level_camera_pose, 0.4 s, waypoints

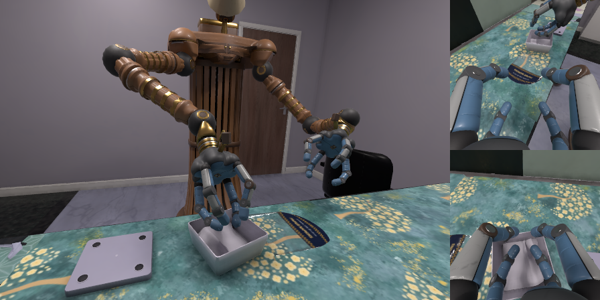R 21 259 411, 30 65 -69, -84 53 13, 42, tips 0 -31 179, 30 0 179, 0 31 179, -31 0 179. L 332 216 653, -56 56 -61, -79 -59 19, 99, tips 0 59 179, 60 0 179, 0 -60 179, -60 0 179. Camera 365, 1 24 97, 100 -4 0
R505565353530565431416553513042t500500500i500500500m500500500r500500500 L583554413444556439421441519099t500500500i500500500m500500500r500500500

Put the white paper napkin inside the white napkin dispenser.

R496550366531565430417554513083t500478500i523500500m500523500r477500500 L583554413444556439421441519100
